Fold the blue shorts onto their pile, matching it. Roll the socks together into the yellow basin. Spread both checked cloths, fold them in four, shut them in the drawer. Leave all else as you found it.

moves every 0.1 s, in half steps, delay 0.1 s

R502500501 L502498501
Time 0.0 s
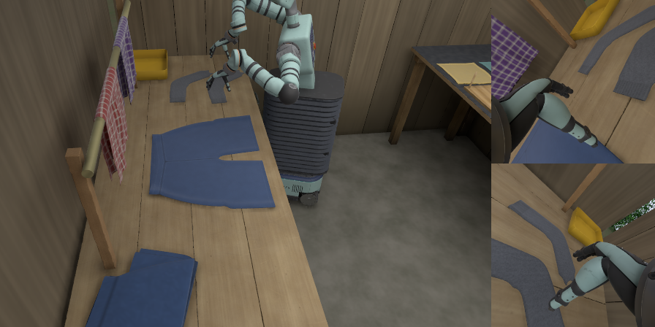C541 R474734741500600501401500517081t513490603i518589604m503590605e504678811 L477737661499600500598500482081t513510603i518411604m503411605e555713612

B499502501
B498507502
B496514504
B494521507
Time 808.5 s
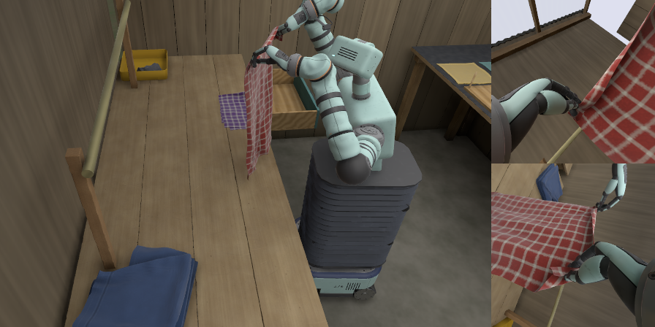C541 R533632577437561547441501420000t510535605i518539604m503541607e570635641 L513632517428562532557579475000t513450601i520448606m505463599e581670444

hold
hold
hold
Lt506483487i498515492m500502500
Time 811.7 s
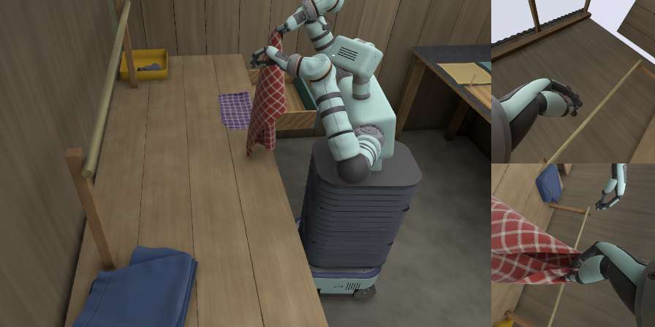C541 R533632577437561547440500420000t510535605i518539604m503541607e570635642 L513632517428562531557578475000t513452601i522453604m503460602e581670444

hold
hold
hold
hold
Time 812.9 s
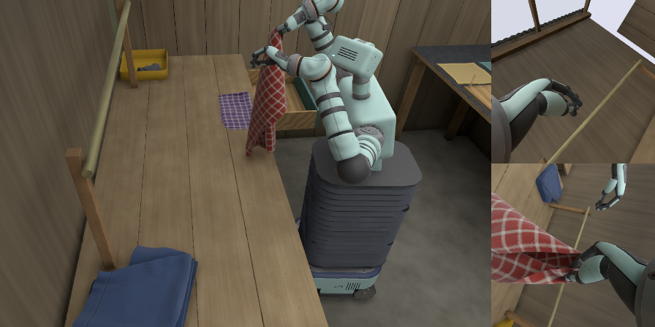C541 R533632577437561547440500420000t510535605i518539604m503541607e570635642 L513632517428562531557578475000t513452601i522453603m504460602e581670444

Lt495508502
hold
hold
hold
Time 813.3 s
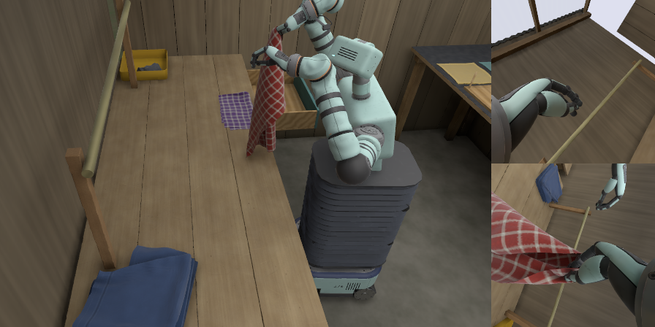C541 R533632577437561547440500420000t510535605i518539604m503541607e570635642 L513632517428562531557578475000t513452601i522453603m504460602e581670444

hold
Li501498501
hold
hold
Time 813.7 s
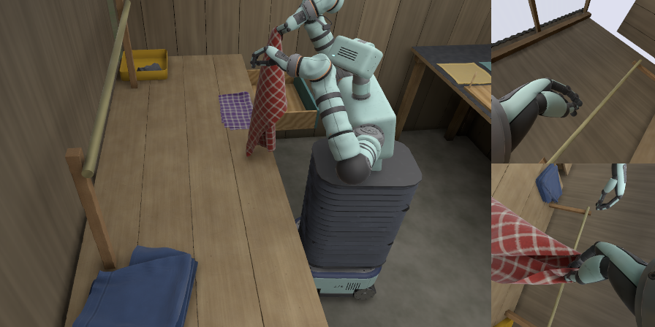C541 R533632577437561547440500420000t510535605i518539604m503541607e570635642 L513632517428562531557578475000t513452601i522452604m504460602e581670444

hold
hold
hold
hold
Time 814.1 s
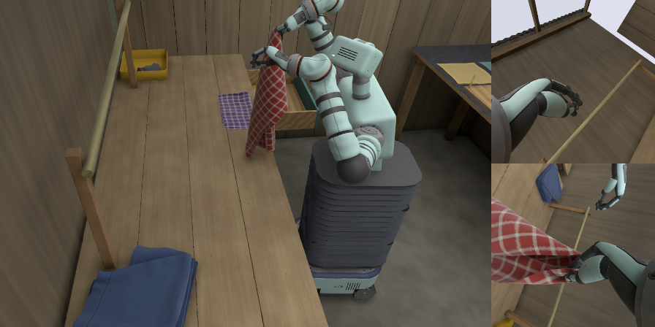C541 R533632577437561547440500420000t510535605i518539604m503541607e570635642 L513632517428562531557578475000t513453601i523451604m504460602e581670444

hold
Li499500500
hold
hold
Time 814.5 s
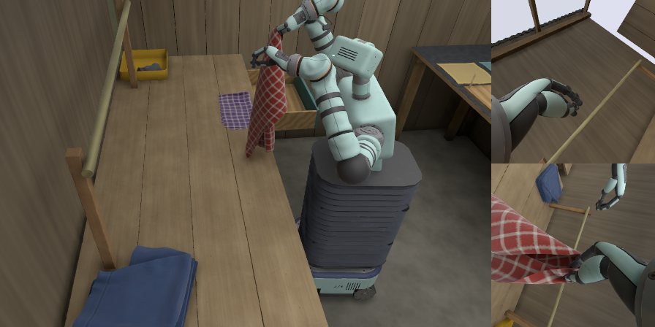C541 R533632577437561547440500420000t510535605i518539604m503541607e570635642 L513632517428562531557578475000t513453601i522451604m504460602e581670444

hold
hold
R488498498 L506508497498500499500i501500500
R469494494 L511516492496498495500t494514504i501496501m500490504
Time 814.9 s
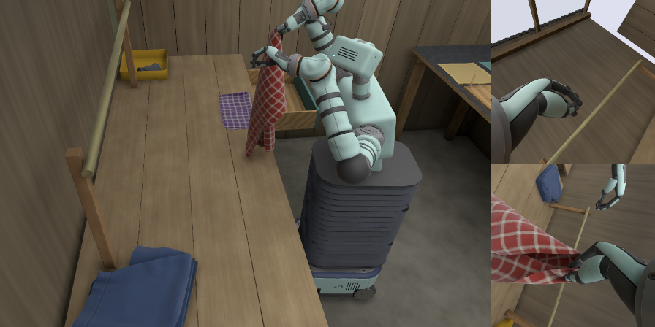C541 R532632577437561547441500420000t510535605i518539604m503541607e569635641 L513633517428562531557578475000t513453601i522451604m504460602e581670444

R451492489 L516526488495498493500t494529505i502486502m499481504
R439492487 L518534487492498489500t494539505i500475501m499466504
R434492487e461524467 L522540489491498488500t497535501i499477500m500474501
R437494486 L521542491491496488500t501522498i498486499m501482499
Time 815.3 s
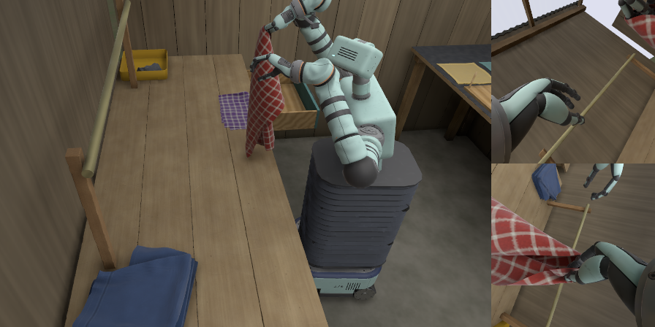C541 R519630574437562547440501420000t510535605i518539604m503541607e562639635 L517640514432569526563573472044t508487607i523429606m503432606e587671441

R440496485 L519544495492496489500t502511498i498495499
R441498486 L520544497493498487500t502504499i497499500
R443500487 L521546500492498486500t502501500m500499500
R446500486 L520548502491498488500i498500500
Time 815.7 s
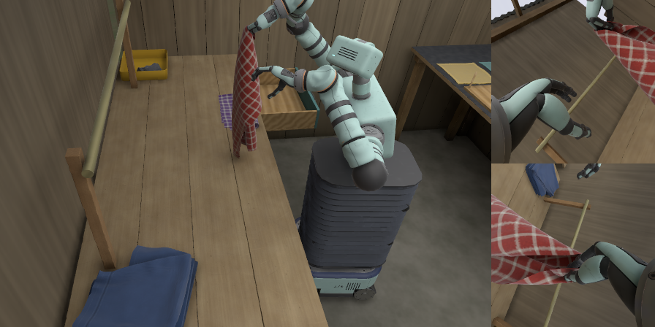C541 R505629571437562547440501420000t510535605i518539604m503541607e557643628 L521651512438576521570565470061t510497605i520424605m504424605e592671439

R447502484 L518552505489496487500
R445508483 L518554510486496488500t501500500i499500500
R442516484 L517558514484496487500
R442524484499502502500 L518560517484496487500
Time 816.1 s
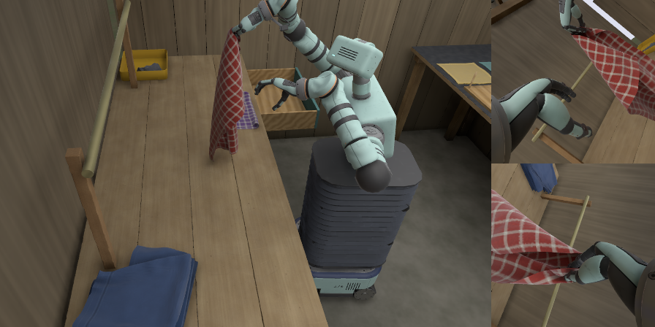C541 R492631567437562547440501420000t510535605i518539604m503541607e554647620 L524663514445583511576555466061t511497605i519424605m504424605e593671439

R444530485 L519562520484496487500t501500499i499500500
R450534484 L518564521484496487500
R457536483 L514564524484494487500t501500500e468494512
R465536485 L513562526484494487500
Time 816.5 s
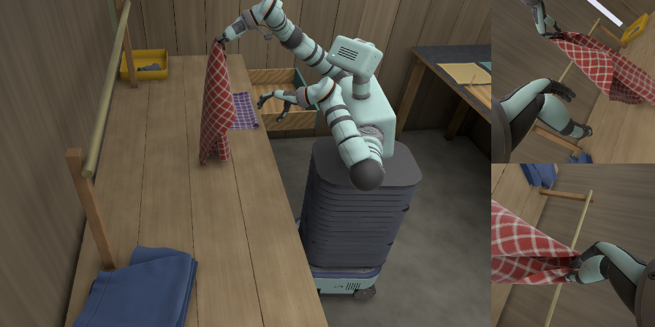C541 R481639563438562548439501420000t510535605i518539604m503541607e550652613 L528678517453588499582543464060t512497604i518424605m504424605e588671441

R479534488 L512560527484496487500
R491532488499502502500 L510558528486496488500
R499532490498502499500 L509556533485496490500
R504530489496502498500 L508554534483496489500
